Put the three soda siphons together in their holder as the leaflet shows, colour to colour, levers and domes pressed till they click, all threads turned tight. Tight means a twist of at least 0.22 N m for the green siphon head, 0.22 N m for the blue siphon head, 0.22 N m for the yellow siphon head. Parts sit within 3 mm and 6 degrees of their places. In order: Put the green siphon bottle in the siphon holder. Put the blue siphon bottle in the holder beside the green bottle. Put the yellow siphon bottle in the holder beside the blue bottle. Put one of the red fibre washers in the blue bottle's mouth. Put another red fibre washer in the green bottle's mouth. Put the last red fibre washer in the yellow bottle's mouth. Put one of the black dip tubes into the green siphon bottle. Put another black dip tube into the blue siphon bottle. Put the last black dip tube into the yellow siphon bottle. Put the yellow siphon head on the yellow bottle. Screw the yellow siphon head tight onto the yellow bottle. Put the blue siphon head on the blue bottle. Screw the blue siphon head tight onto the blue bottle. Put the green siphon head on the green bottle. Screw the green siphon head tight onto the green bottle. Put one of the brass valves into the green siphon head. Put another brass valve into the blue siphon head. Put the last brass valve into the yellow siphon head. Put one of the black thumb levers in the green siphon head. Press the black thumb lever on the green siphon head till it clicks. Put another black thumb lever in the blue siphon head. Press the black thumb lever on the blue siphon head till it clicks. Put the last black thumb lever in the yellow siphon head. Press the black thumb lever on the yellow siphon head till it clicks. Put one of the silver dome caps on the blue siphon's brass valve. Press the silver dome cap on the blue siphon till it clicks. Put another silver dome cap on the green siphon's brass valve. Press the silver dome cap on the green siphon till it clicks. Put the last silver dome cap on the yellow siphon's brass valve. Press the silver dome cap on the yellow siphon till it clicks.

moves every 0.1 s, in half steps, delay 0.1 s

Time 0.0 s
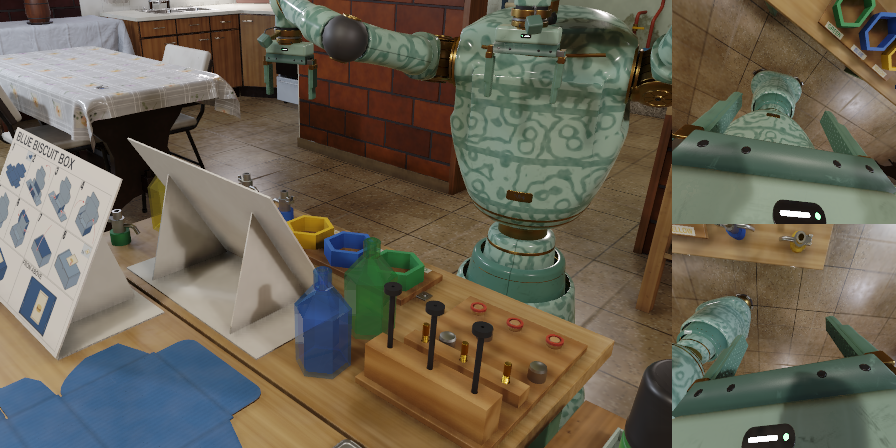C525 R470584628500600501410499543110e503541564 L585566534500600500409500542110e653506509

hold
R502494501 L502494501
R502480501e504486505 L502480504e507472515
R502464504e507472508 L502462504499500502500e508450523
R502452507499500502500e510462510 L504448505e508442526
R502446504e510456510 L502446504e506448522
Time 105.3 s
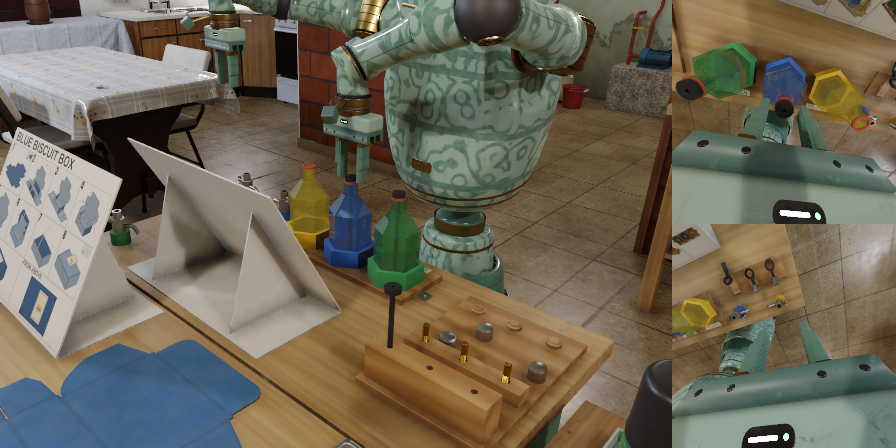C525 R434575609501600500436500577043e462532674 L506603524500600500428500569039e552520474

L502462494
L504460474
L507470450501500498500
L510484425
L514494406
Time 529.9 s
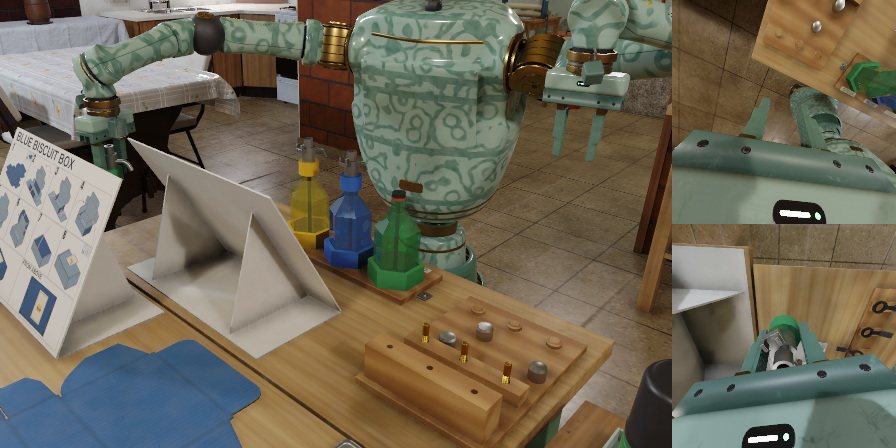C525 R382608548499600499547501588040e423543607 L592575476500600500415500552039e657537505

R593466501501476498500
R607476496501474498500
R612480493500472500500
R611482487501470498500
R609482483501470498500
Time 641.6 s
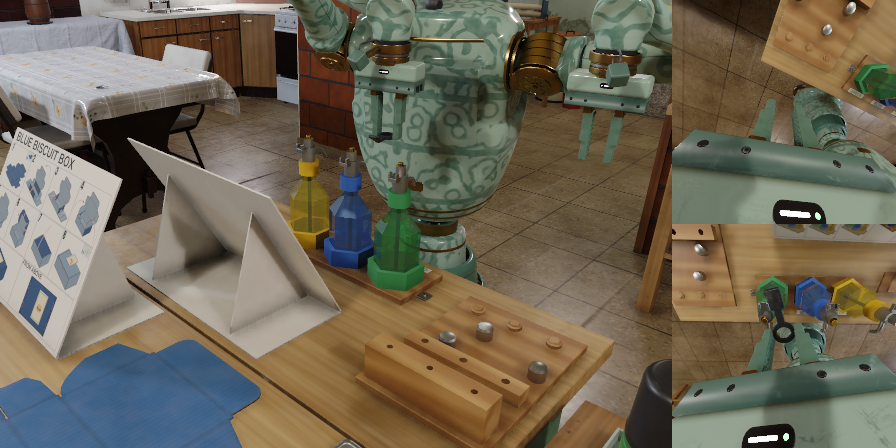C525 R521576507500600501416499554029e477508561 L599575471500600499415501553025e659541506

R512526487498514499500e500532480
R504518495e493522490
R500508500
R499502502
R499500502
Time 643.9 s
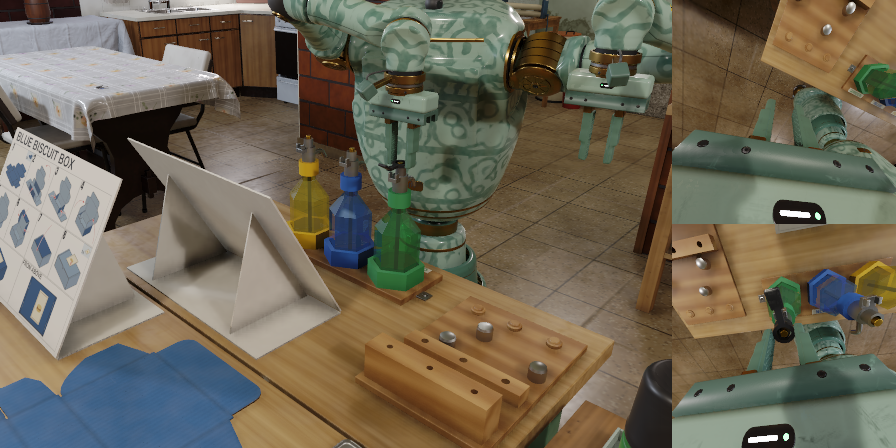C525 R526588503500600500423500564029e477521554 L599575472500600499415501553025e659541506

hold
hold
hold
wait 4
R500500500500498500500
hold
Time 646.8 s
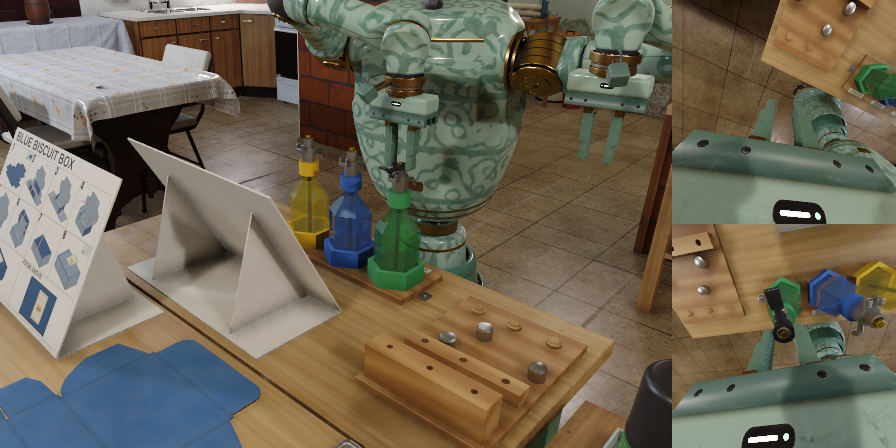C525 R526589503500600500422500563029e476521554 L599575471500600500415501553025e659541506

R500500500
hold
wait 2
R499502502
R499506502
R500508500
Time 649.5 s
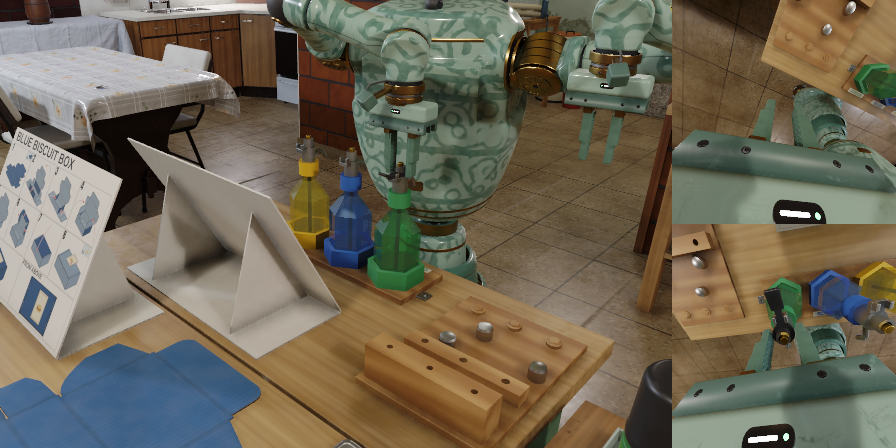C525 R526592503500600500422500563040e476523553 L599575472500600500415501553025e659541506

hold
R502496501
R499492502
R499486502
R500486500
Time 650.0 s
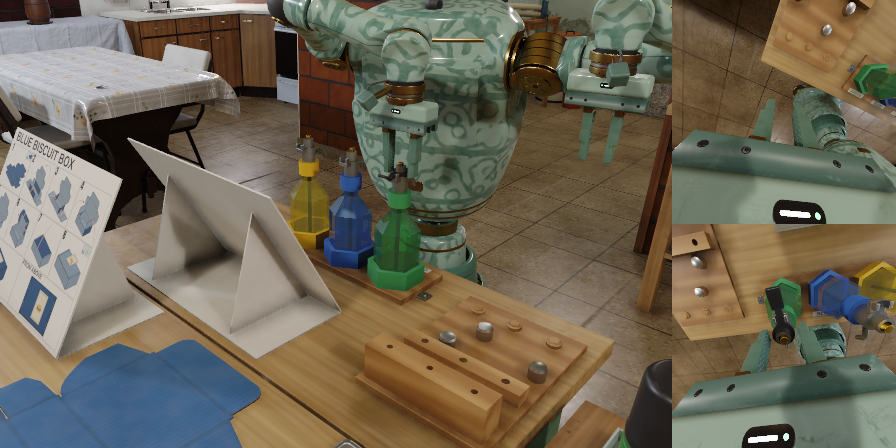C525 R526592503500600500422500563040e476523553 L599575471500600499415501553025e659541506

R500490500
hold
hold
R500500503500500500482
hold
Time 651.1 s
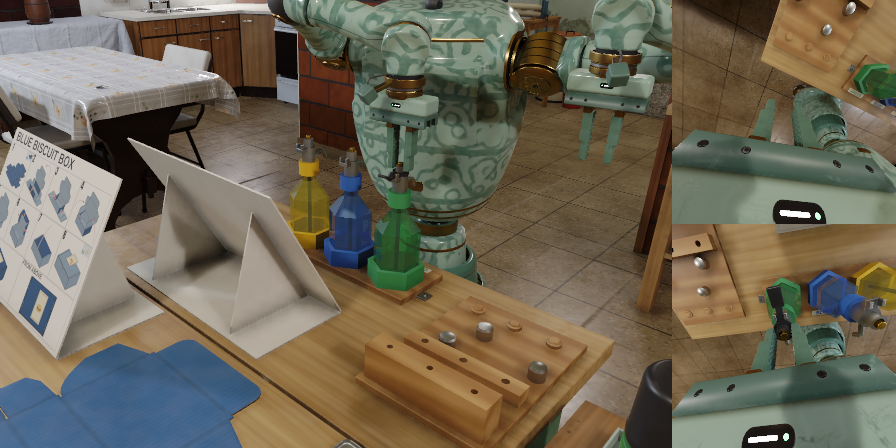C525 R526590503500600500422500563022e477521554 L599575472500600500415501553025e659541506

R500510500
R500512500
R500516500
R500520500
R500526500
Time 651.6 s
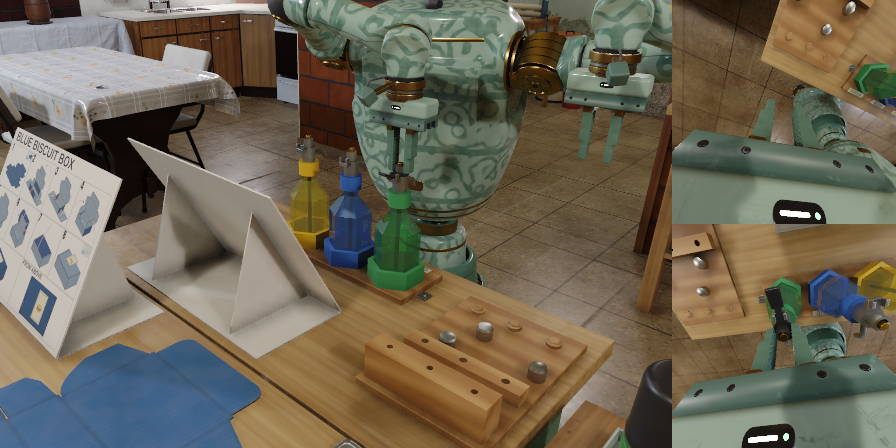C525 R526591503500600500422500563022e476522553 L599575472500600499415501553025e659541506

R500530500
hold
hold
R500528500
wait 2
R499512502
R500496503500500500500
R500486503
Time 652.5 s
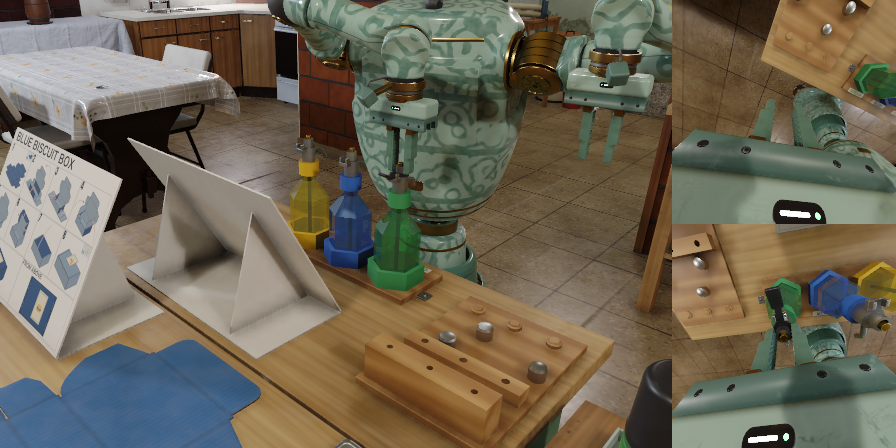C525 R526591503500600500423500563022e476522553 L599575472500600499415501553025e659541506

R500480503
R500486503
R500494500
hold
hold
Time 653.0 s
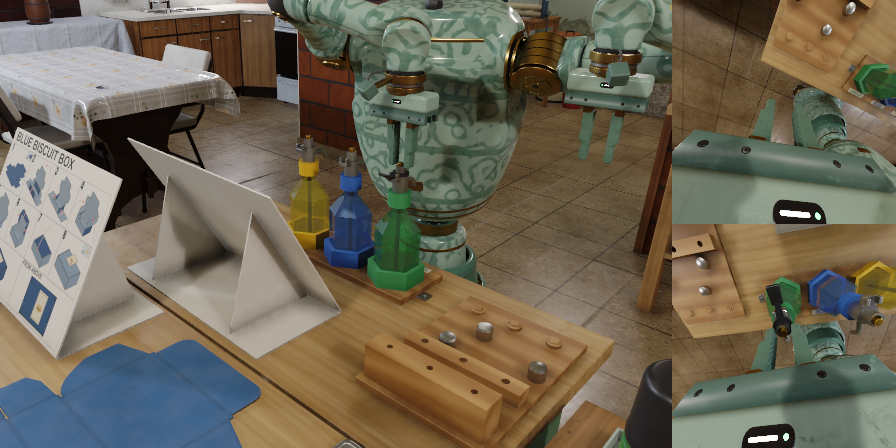C525 R526588503500600499423500563022e476521554 L599575472500600499415501553025e659541506

R498478503500498500500
R492460507500492500500
R476460520500476500500
R457474535500460500522
R436488550500442500500
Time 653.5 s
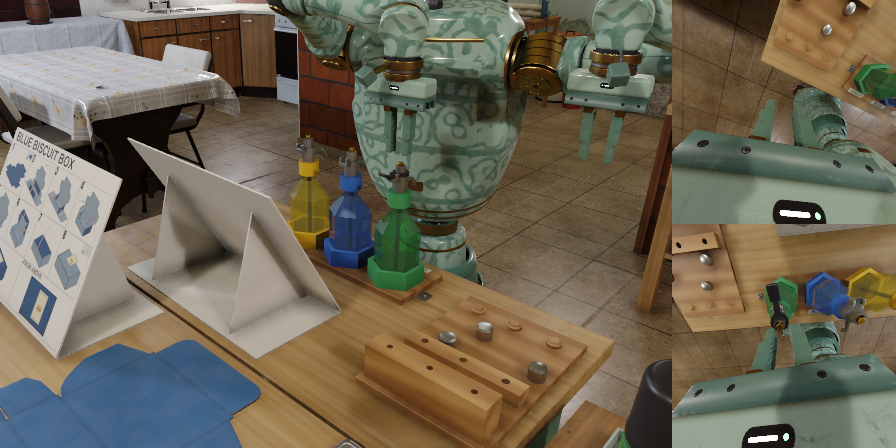C525 R524582505500600500417500556022e474518557 L599575471500600500415500553025e659541506

R422498562500428500500
R417504566502422501500
R416504568500420503500
R417504566500420503500
R416504568502420501500
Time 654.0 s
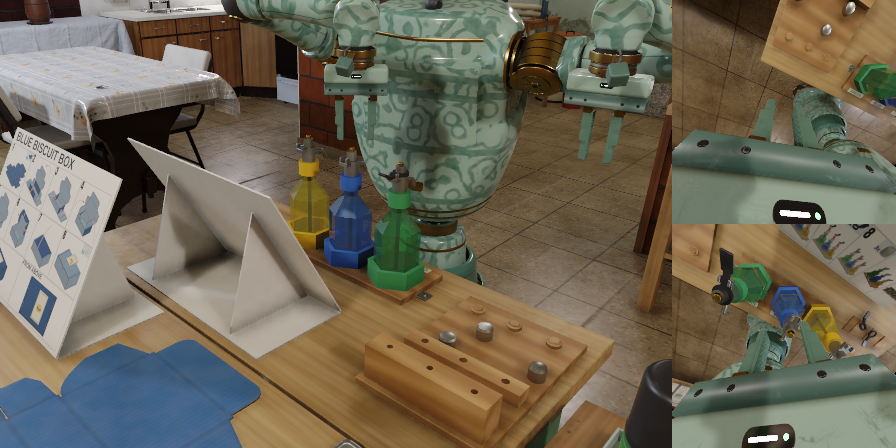C525 R504581521500600499400500496044e450523569 L599575472500600500415500553025e659541506

R414506566502422501500
R414506566502422501500
R417508566500422503500
R419514567500422503500
R424534561502426501500e458566581
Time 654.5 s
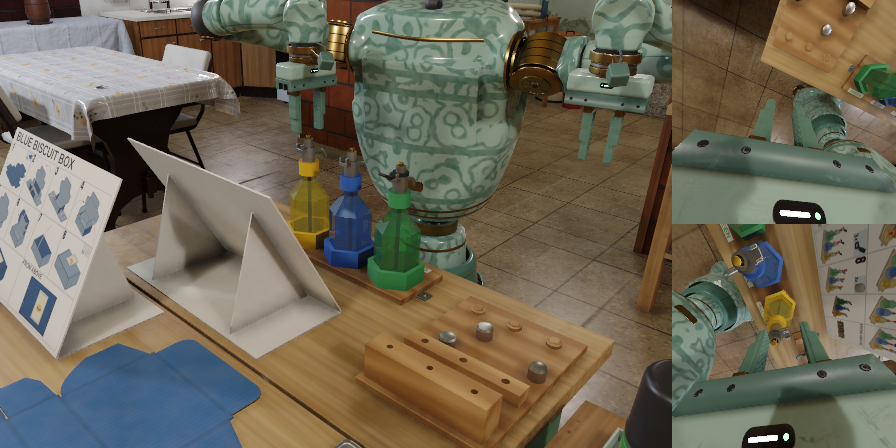C525 R482582538501600499429500430044e431535589 L599575471500600500415500553025e659541506

R429556557502432501500e468576578
R431572554500436503500e475580581
R435574552500438503500e484574583
R436574550500440503500
R435576552500440503500
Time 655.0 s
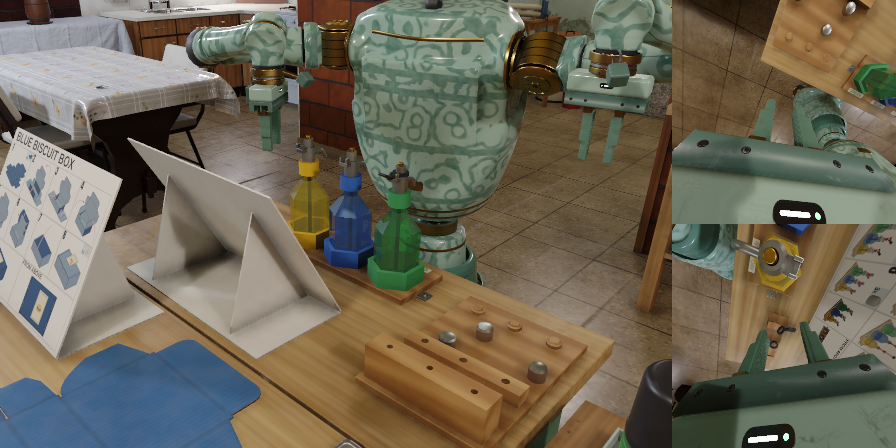C525 R463597553501600499484499401044e422555612 L599575472500600500415500553025e659541506

R436576550500440503500
R436576550499438502500
R436574550499438502500
R439574550499440502500
R440576548499442502500
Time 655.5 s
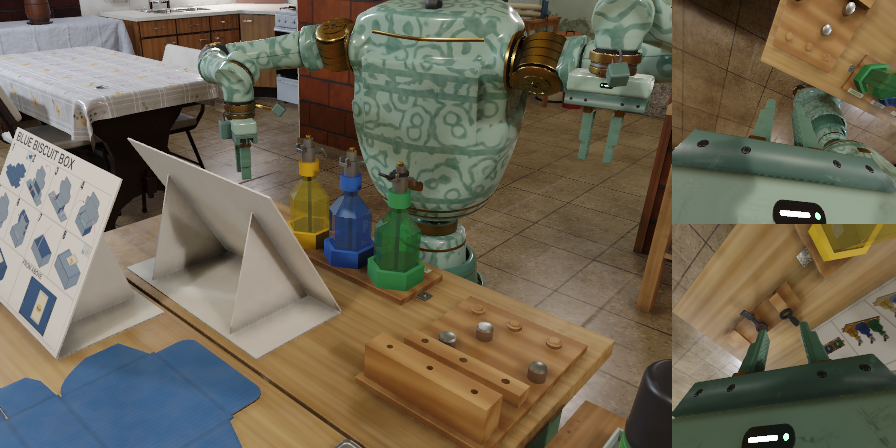C525 R445618567500600500540499408044e424565636 L599575472500600500415500553025e659541506

R444572543499446502500
R459564532500460503500
R477554518500476503500
R492538507500490500500
R499520502
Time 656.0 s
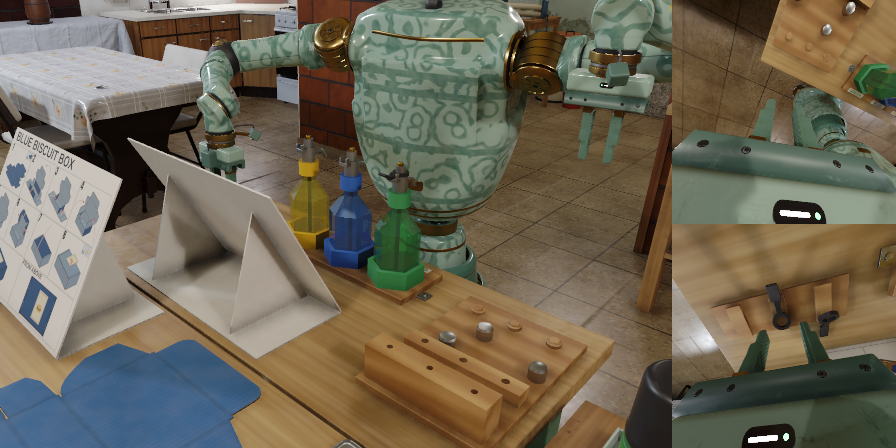C525 R433636577500600500573500432044e426565647 L599575472500600499415501553025e659541506

R500508500
hold
hold
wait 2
R502508501500502500500
R500516503500504500500
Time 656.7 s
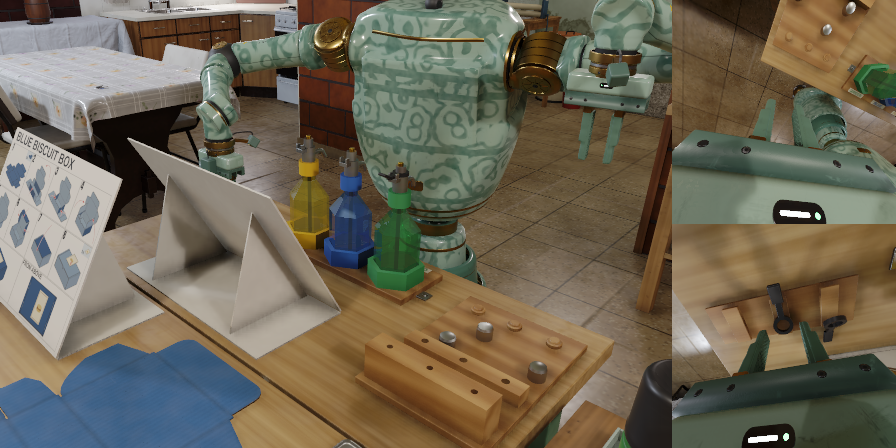C525 R432639577500600500574500432044e427566647 L599575472500600499415501553025e659541506

R500520503500504500500
R502518501
R502514501
R502510501
R500506500
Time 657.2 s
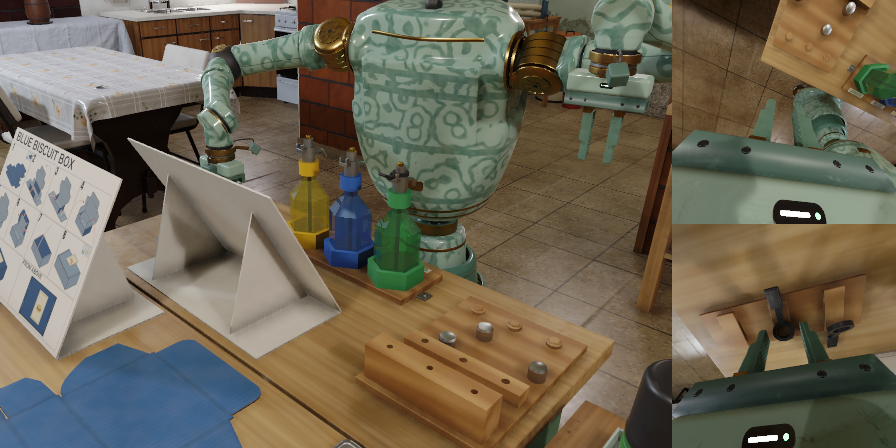C525 R433643577500600500572500431044e427568646 L599575472500600499415501553025e659541506

R500502500
hold
R502500501500500500460
R502500501500500500460
R500500500500500500461
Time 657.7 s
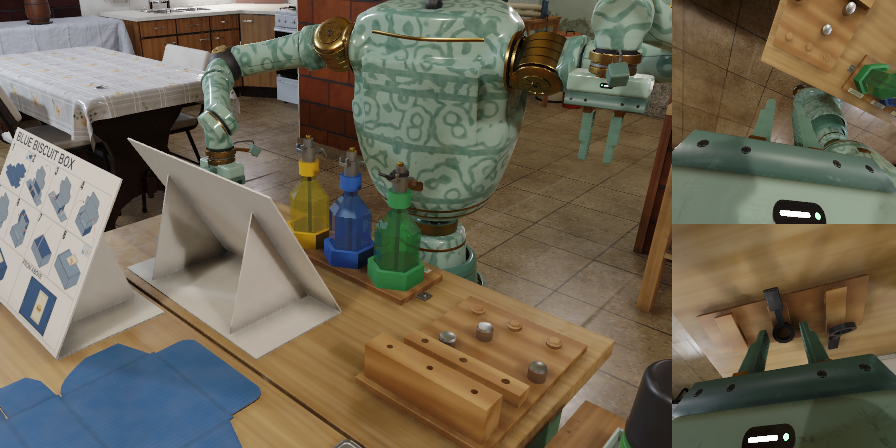C525 R433644577500600500572500431044e427568646 L599575472500600499415501553025e659541506

hold
hold
hold
R502478501500502500500
R507454498500508500500
R522432484500526500500
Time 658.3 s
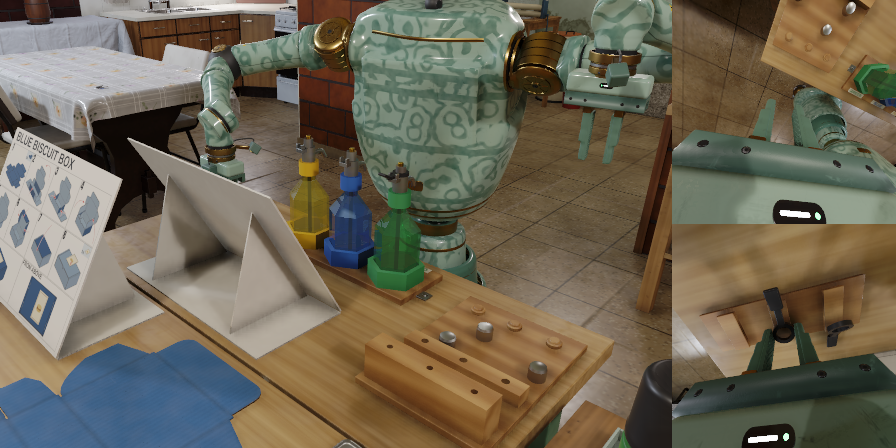C525 R433641577500600500571500430029e427568646 L599575472500600500415501553025e659541506

R537422470500548500500
R548422458501564498500
R554424450501572498500
R554424446501576498500
R556424444501578498500
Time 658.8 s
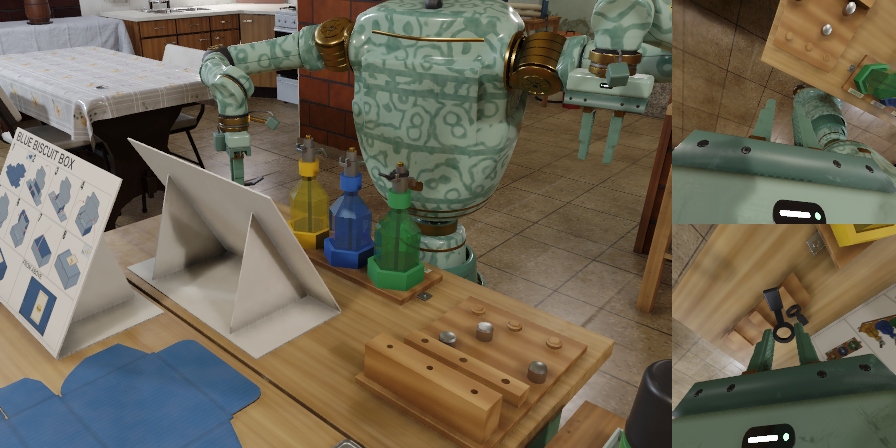C525 R443623568500600500534500406029e424567638 L599575472500600499415501553025e659541506

R554424443501576498500
R552424442500576497500
R551424443500576497500
R551424443500578500500
R553426445500578500500
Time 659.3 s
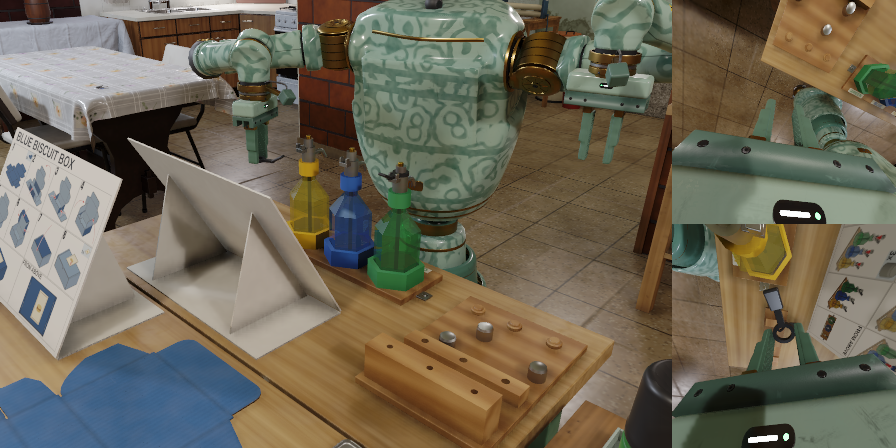C525 R458601551500600500457500410029e422560615 L599575472500600499415501553025e659541506

R554430446500576497500
R556442447500576497500
R557456450498578499500
R559468454498578499500
R562474459498576499500
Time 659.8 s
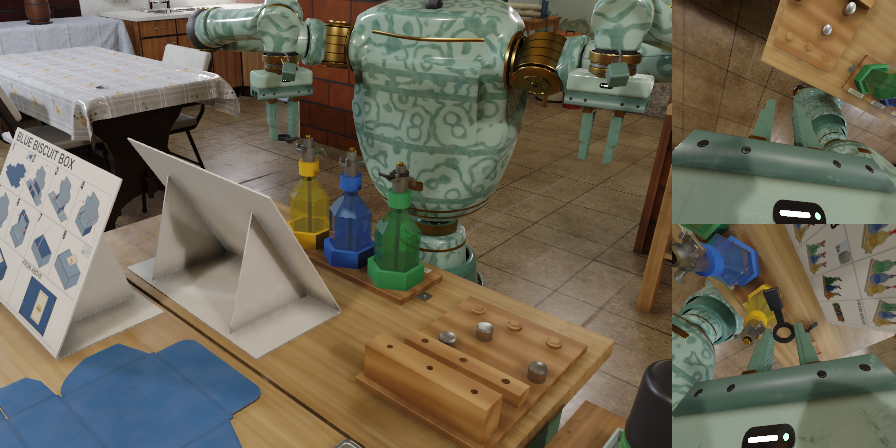C525 R473586537499600500408499461029e427541594 L599575471500600499415501553025e659541506

R565476461498576499500
R569476463500576497500
R571476470500576497500
R575478475498574499500e555450456
R572482483498566499500
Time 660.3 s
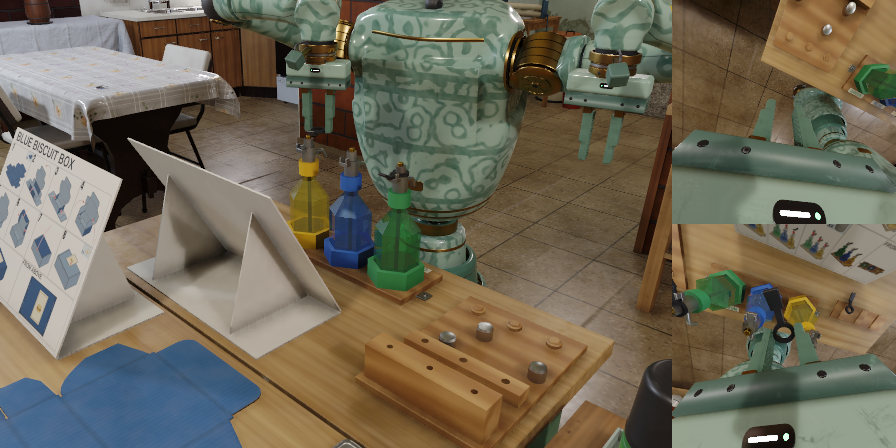C525 R491579527499600500405499530029e440525579 L599575471500600499415501553025e659541506

R564488490500558497500
R546504494500542497500
R528520498500526500500
R513522499500512500500
R504516501500504500500
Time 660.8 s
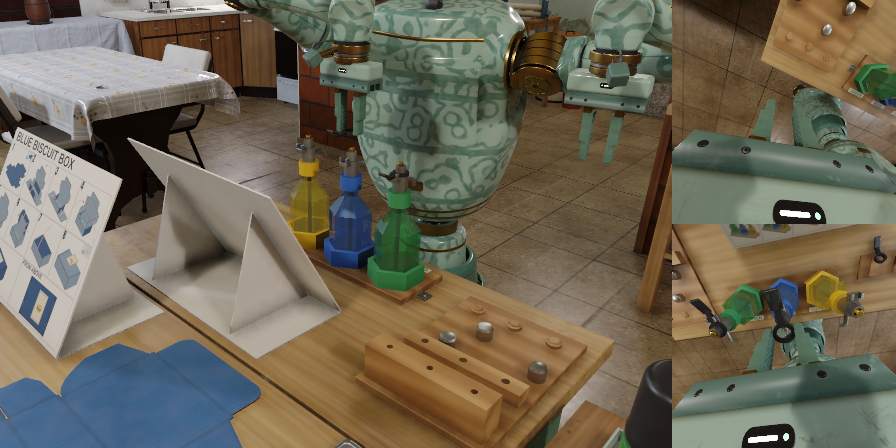C525 R504580524500600500425500566029e451517572 L599575472500600499415501553025e659541506

hold
hold
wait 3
R502502501
R502506501498498499500
R502510501500496500500
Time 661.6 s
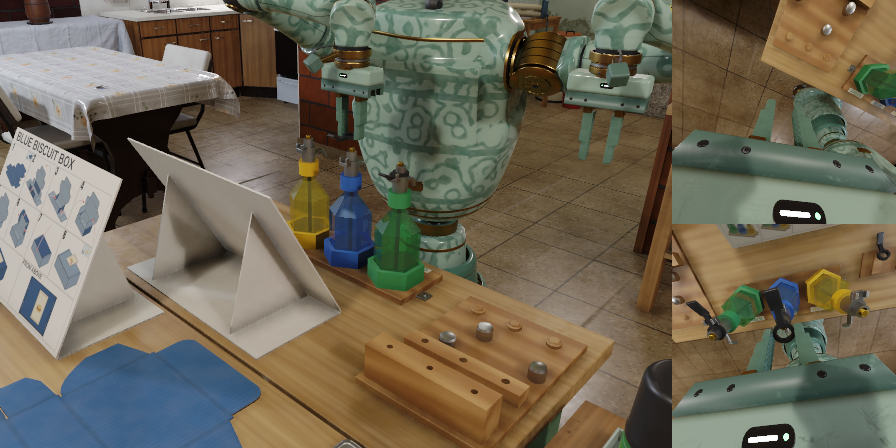C525 R504582524500600500425500566029e451518571 L599575472500600500415501553025e659541506

R502510501500496500500
R502510501
R502510501
R502510501
R502510501
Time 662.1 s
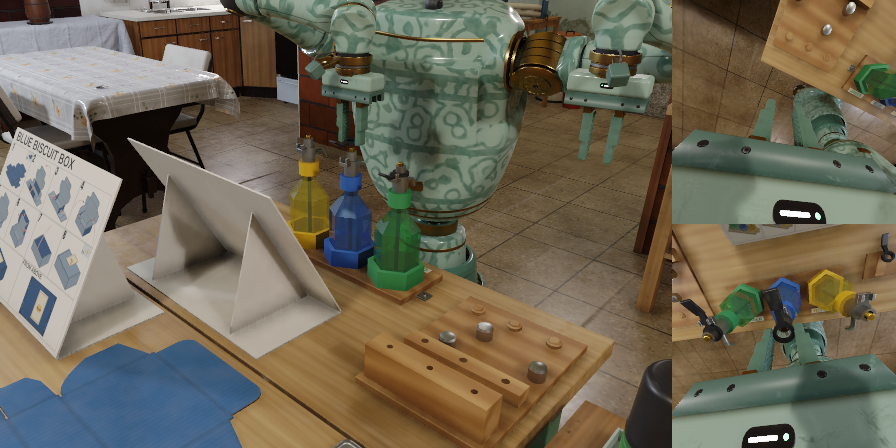C525 R505585524500600500424500564029e450520570 L599575472500600500415501553025e659541506

R500510500
R499510502
R500510503
R502508501
R500508500
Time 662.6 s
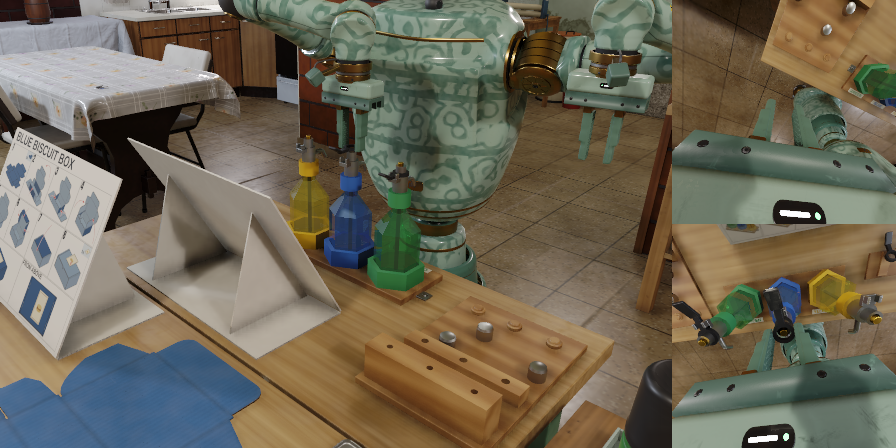C525 R505588524500600500423500564029e450522570 L599575472500600500415501553025e659541506

R500506500
R500510500
R500500500
hold
hold
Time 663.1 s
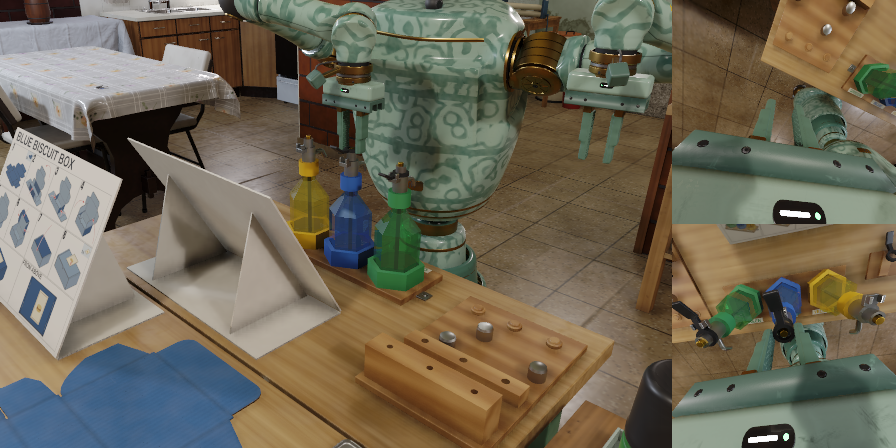C525 R505588524500600500423500564029e450522569 L599575472500600499415501553025e659541506

hold
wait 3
R497500500
R498500499
R503500500
R504500501
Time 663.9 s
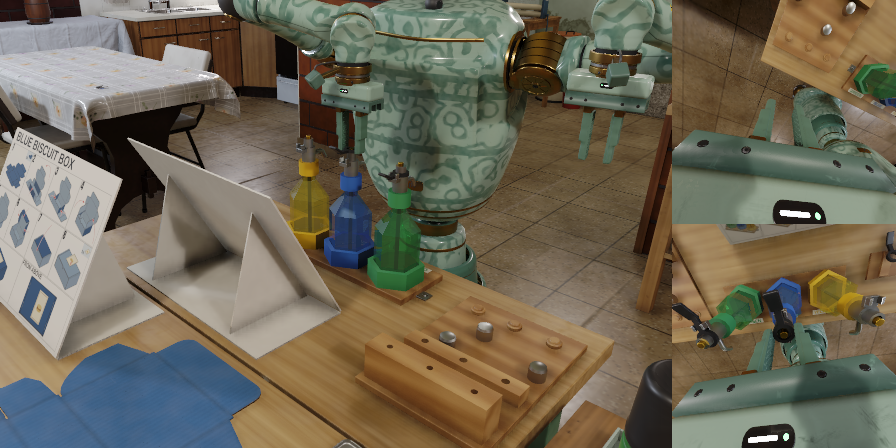C525 R505588524500600500424500564029e450522569 L599575472500600499415501553025e659541506

R503502502
R502502504
R500500507
R496500505
R496500502
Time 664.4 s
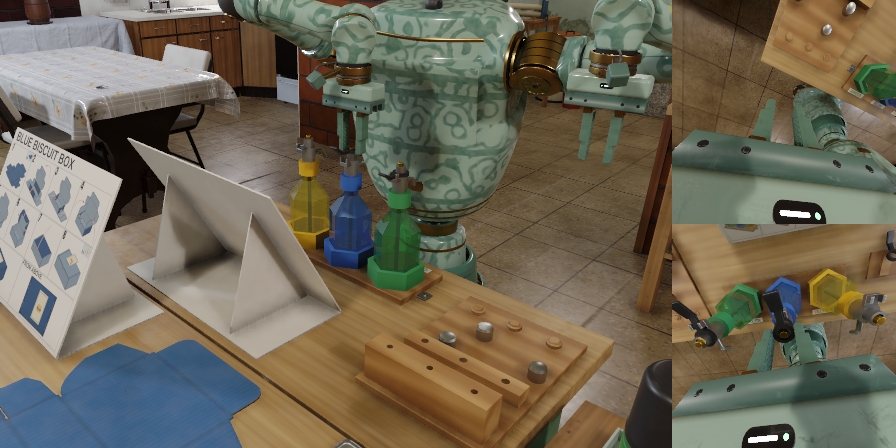C525 R505589525500600500423500564029e450522569 L599575471500600500415501553025e659541506

R496500499
R497500498
R498500496
R502502497
R504502498
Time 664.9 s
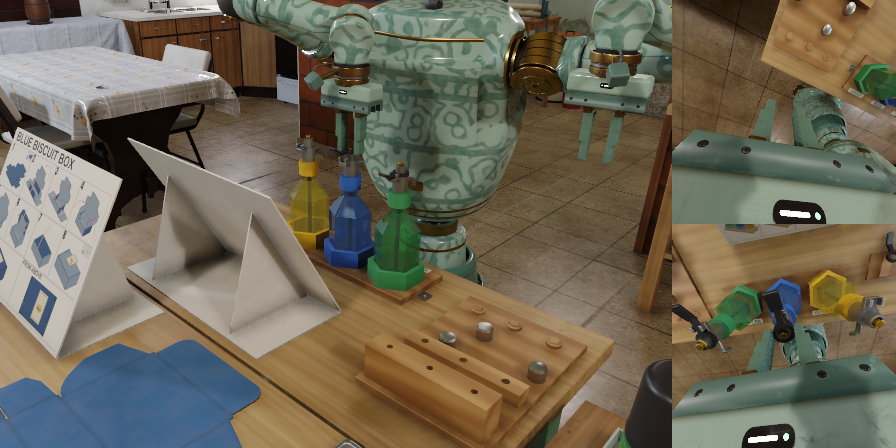C525 R504589524500600500424500564029e450522570 L599575472500600499415501553025e659541506

R504502501
R505500504
R504500505
R501500506
R498500503
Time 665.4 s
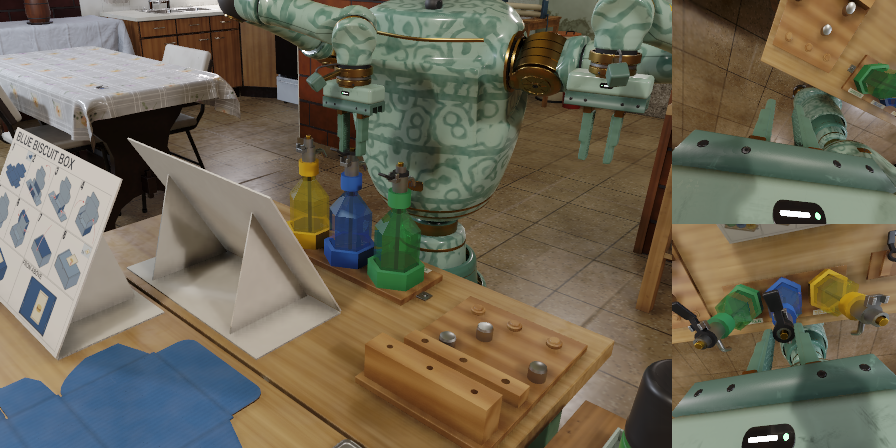C525 R505589524500600500423500564029e450522569 L599575471500600500415501553025e659541506

hold
R500500500
R500500500
hold
R500500500
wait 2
R499500502
R500504503
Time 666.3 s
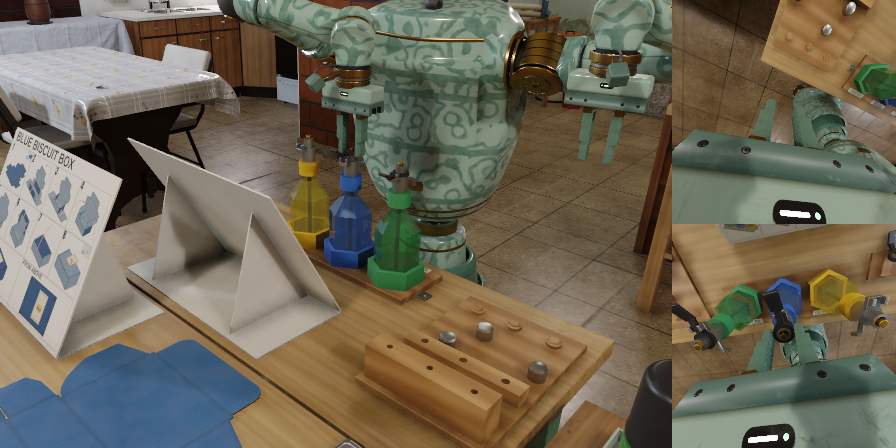C525 R505590524500600500423500564029e450523569 L599575471500600500415501553025e659541506

R502506501
R500508500
R500508500
R500506500
R500504503
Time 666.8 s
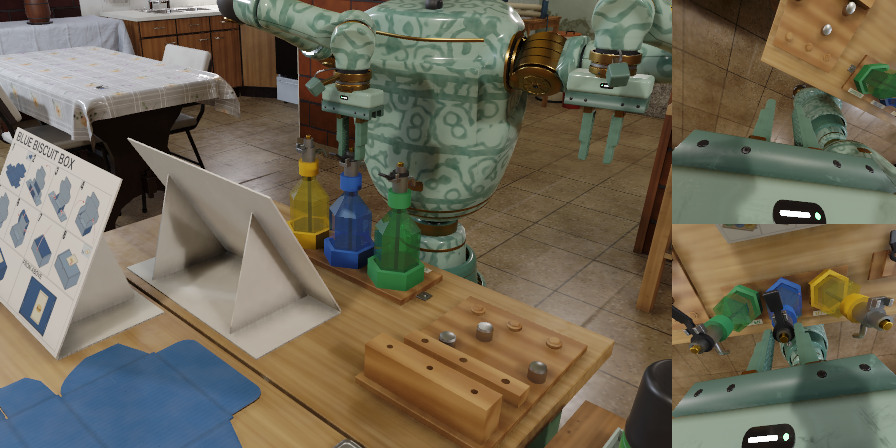C525 R505592524500600500424500564029e450524569 L599575472500600500415501553025e659541506

hold
hold
R500506500
R500510500
R499514502
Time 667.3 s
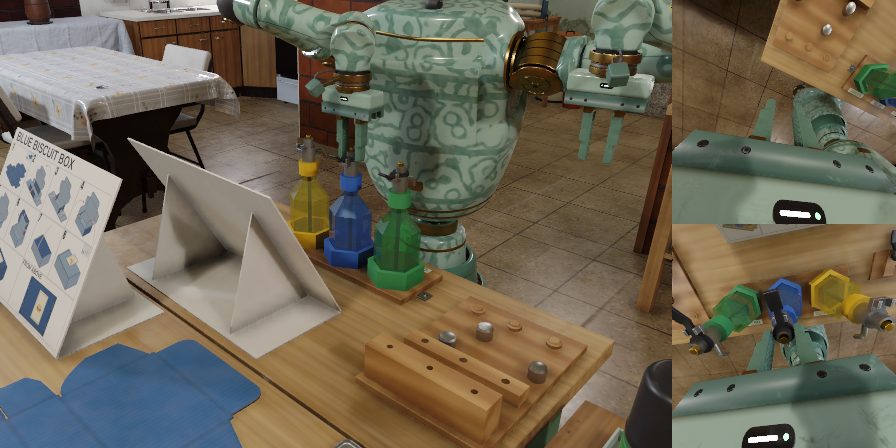C525 R505592524500600500424500564029e450524569 L599575472500600499415501553025e659541506

R500516503
R500520503
R499524502
hold
R499524502
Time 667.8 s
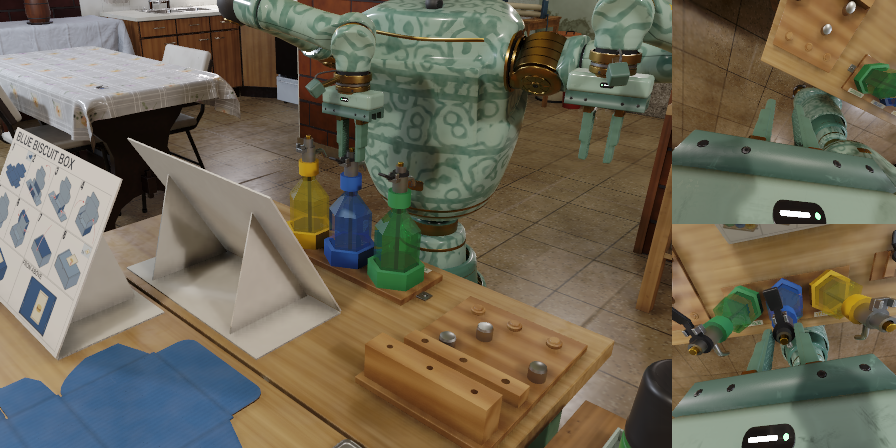C525 R505593524500600499424501564029e450524569 L599575472500600499415501553025e659541506

hold
hold
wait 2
R499510502
R499504502502498501511
R499502502
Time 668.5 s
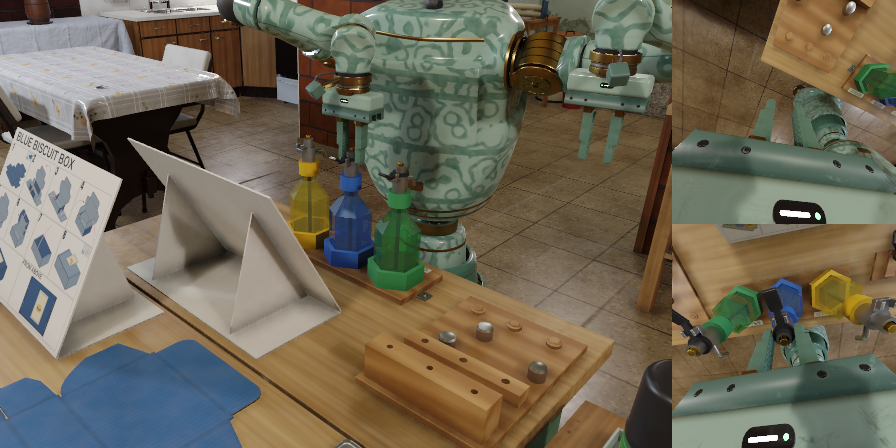C525 R505593524500600499424500564029e450525568 L599575472500600499415501553025e659541506

hold
hold
R502498501
R502490501
R500482500
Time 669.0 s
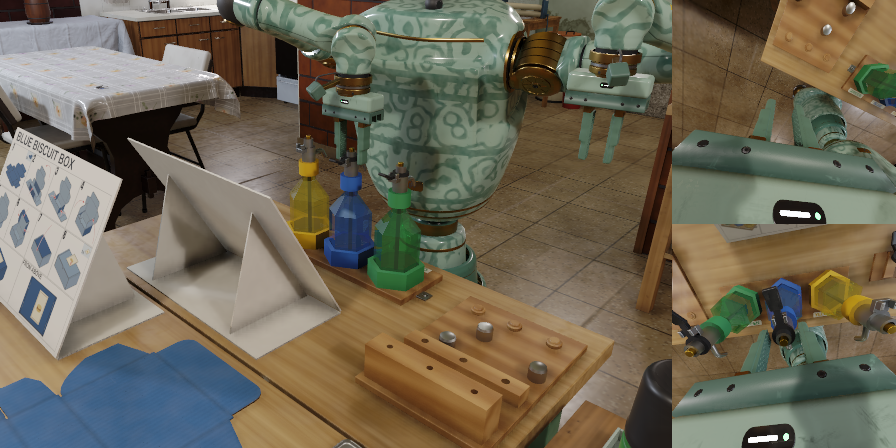C525 R505593524499600500423500564040e450525568 L599575472500600499415501553025e659541506

R500482500
R499488502
R500494500
hold
hold
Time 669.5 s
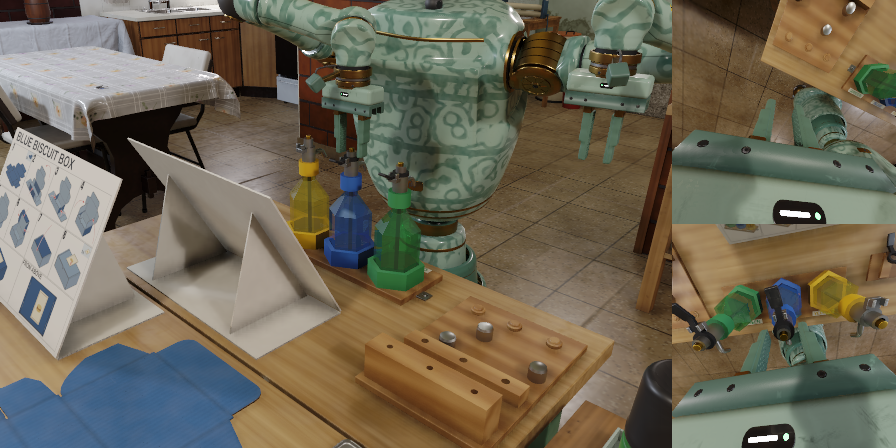C525 R505590524499600500423500564040e450522569 L599575472500600499415501553025e659541506

R500498503500500500482
hold
hold
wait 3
R500506500
R500510500
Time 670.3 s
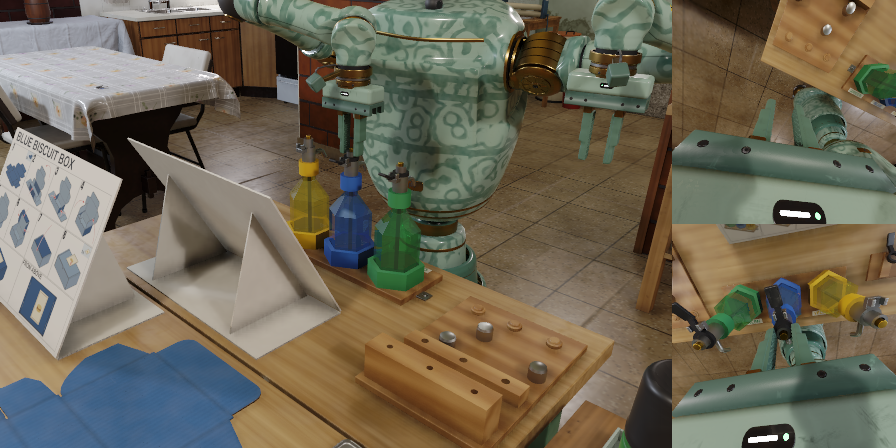C525 R505590524499600500423500564022e450522569 L599575472500600499415501553025e659541506

R502512501
R500512503
R499516502
R500522500
R499526502
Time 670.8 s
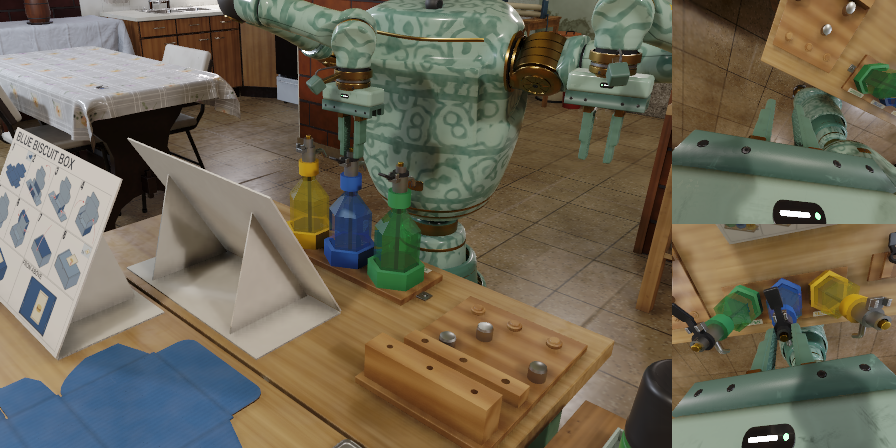C525 R505591524499600499423500564022e450523569 L599575472500600499415501553025e659541506

R499530502
hold
hold
hold
R500512500
R500498500
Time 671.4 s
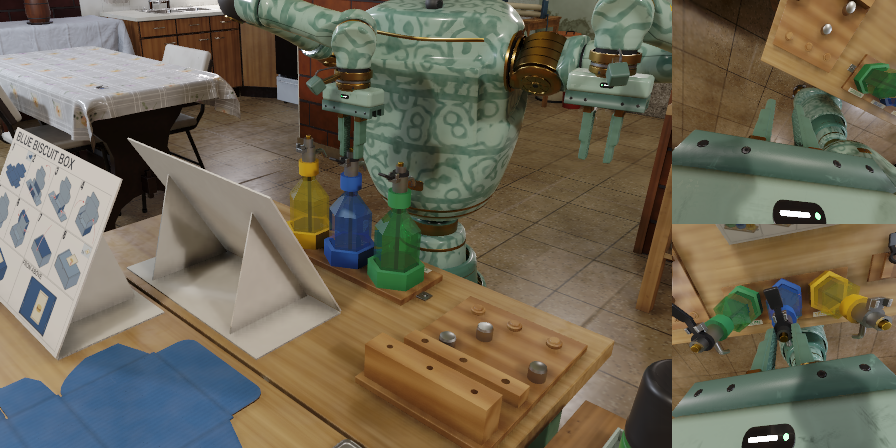C525 R505591524499600499423500564022e450523569 L599575472500600499415501553025e659541506

R500486500
R500480503
R500484503
hold
hold
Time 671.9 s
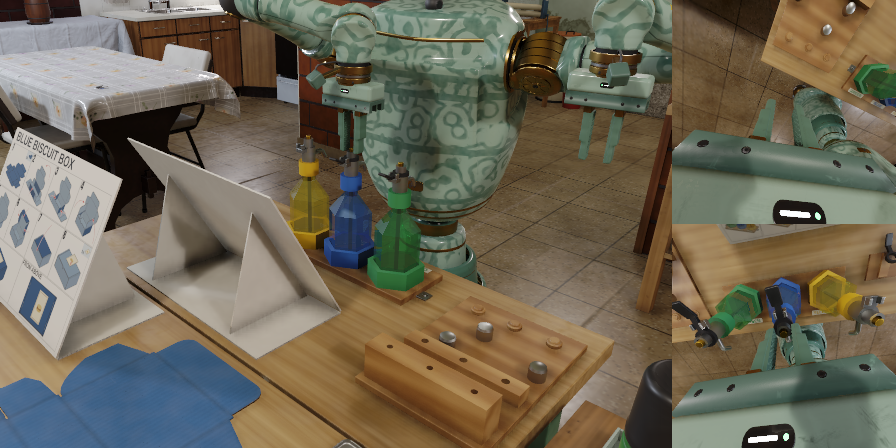C525 R505588524499600500423500564022e450521570 L599575472500600499415501553025e659541506

hold
R499480502
R490464503500502500500
R469470502
R445488504500502500522
